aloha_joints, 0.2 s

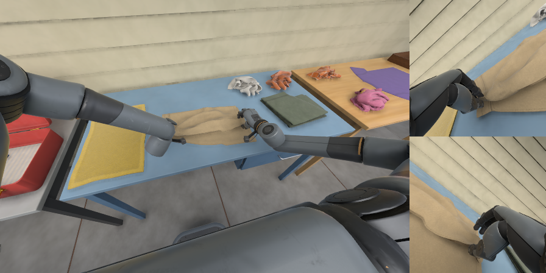R joints 17 86 -57 108 -41 -32 128, 574 -338 872, 53 0 -85, 85 0 53, 35, tips 17 21 124, 26 72 125, 6 72 125, -15 72 121. L joints 106 33 -124 102 -152 58 -49, 602 56 857, 38 0 -93, -93 -1 -38, 0, tips 17 -41 124, 24 -57 126, 6 -58 126, -13 -49 121. Torso joints 643. Base. Head -14 52. Camera 123 -19 1391, 60 -15 -78, -25 -97 0
[1.848, 0.577, -2.168, 1.780, -2.653, 1.014, -0.851, 0.00, 0.017, -0.041, 0.124, 0.024, -0.057, 0.126, 0.006, -0.058, 0.126, -0.013, -0.049, 0.121, 0.289, 1.508, -1.003, 1.892, -0.720, -0.566, 2.240, 0.36, 0.017, 0.021, 0.124, 0.026, 0.072, 0.125, 0.006, 0.072, 0.125, -0.015, 0.072, 0.121, 0.643, 0.000, 0.000, 0.000, -0.250, 0.901]

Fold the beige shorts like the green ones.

[1.848, 0.577, -2.168, 1.780, -2.653, 1.014, -0.850, 0.00, 0.021, -0.071, 0.109, 0.022, -0.037, 0.117, 0.006, -0.046, 0.120, -0.013, -0.049, 0.121, 0.287, 1.510, -1.003, 1.895, -0.720, -0.567, 2.241, 0.36, 0.017, 0.021, 0.124, 0.025, 0.072, 0.125, 0.006, 0.073, 0.124, -0.015, 0.072, 0.121, 0.643, 0.000, 0.000, 0.000, -0.250, 0.901]
